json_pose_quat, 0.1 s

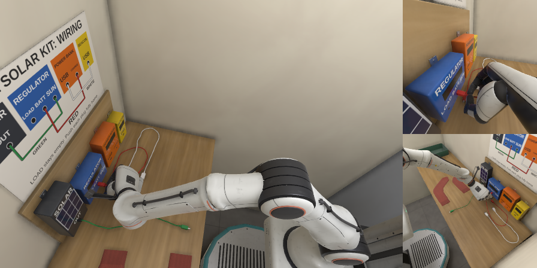R 823 -98 76, 55 -1 -83, 2 -100 2, 0, tips 23 56 155, 27 75 157, 9 63 92, -14 60 82, -31 58 74. Camera 530 238 892, -2 -66 -75, -97 -15 16
{"arm": {"position": [0.823, -0.098, 0.076], "rotation": [0.006, 0.957, 0.010, 0.290], "gripper": 0.000, "thumb": [0.023, 0.056, 0.155], "index": [0.027, 0.075, 0.157], "middle": [0.009, 0.063, 0.092], "ring": [-0.014, 0.060, 0.082], "little": [-0.031, 0.058, 0.074]}}

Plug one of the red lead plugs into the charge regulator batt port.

{"arm": {"position": [0.822, -0.098, 0.077], "gripper": 0.005, "thumb": [0.024, 0.047, 0.156], "index": [0.025, 0.086, 0.157], "middle": [0.008, 0.062, 0.105], "ring": [-0.014, 0.057, 0.093], "little": [-0.030, 0.055, 0.083]}}
